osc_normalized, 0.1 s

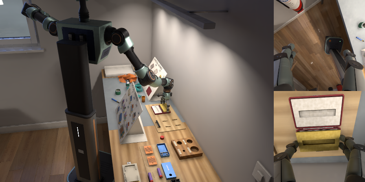R 364 -503 35, 0 2 -100, 83 56 1, 107, tips 0 -64 146, 12 60 147, -12 60 147. L 366 377 373, 0 0 -100, 0 -100 0, 126, tips 0 75 145, 12 -74 147, -12 -74 147. Base. Camera -1196 -839 1061, 82 31 -49, 36 -93 1

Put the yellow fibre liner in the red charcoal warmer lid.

[0.000, 0.000, 0.000, 0.000, 0.000, 0.000, -0.47, 0.000, -0.020, -0.005, 0.000, 0.021, -0.003, 0.000, 0.016, -0.001, 0.000, 0.000, 0.000, 0.000, 0.000, 0.000, -1.00, 0.000, 0.000, 0.000, 0.000, 0.000, 0.000, 0.000, 0.000, 0.000, 0.000, 0.000, 0.000]
